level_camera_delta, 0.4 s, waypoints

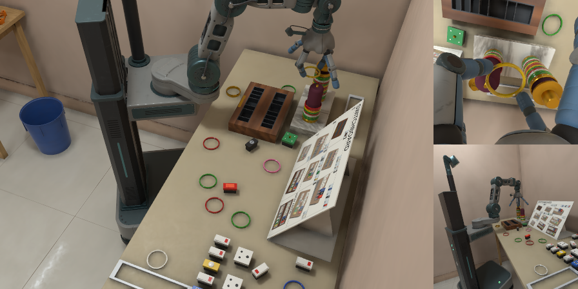R 326 906 1175, -1 100 1, 84 0 55, 55, tips 0 -37 157, 114 0 146, 0 37 157, -114 0 147. Base. Camera 1134, 0 74 67, 100 0 0

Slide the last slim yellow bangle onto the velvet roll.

R518513460499500500485t500502499i500500500m500496499r500500499 B501500500
